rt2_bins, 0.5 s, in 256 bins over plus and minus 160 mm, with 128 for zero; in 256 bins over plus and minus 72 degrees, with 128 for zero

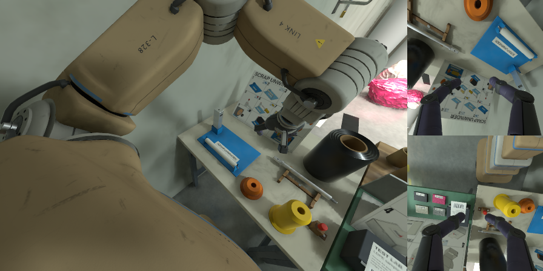R 316 -259 287, 0 0 -100, 0 100 0, 37, tips 0 -27 146, 0 27 146. L 469 103 258, 42 17 -89, -50 86 -7, 53, tips 0 35 146, 0 -34 146. Base. Head 44 49. Camera 75 53 621, 46 46 -76, 70 -72 0

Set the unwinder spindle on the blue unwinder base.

0 128 128 128 128 128 128 180 128 128 128 128 128 128 128 128 128 128 128 128 147 128 128 128 128 128 128 136 166 158 128 128
